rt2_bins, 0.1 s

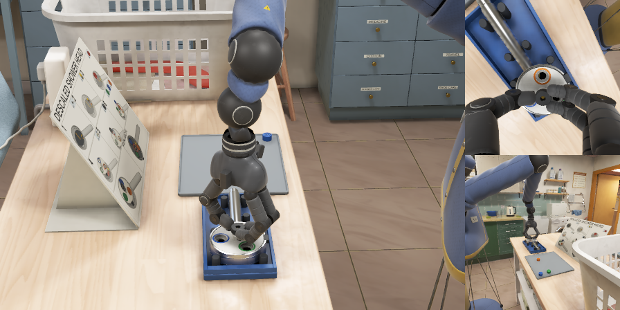R 552 144 63, 1 -1 -100, -94 35 -1, 16, tips 0 -22 158, 15 17 160, -15 17 160. Base. Camera 291 1280 881, 20 -85 -49, -97 -23 0

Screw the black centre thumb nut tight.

0 129 128 128 128 129 91 253 128 128 128 128 128 128 128 128 128 128 128 128
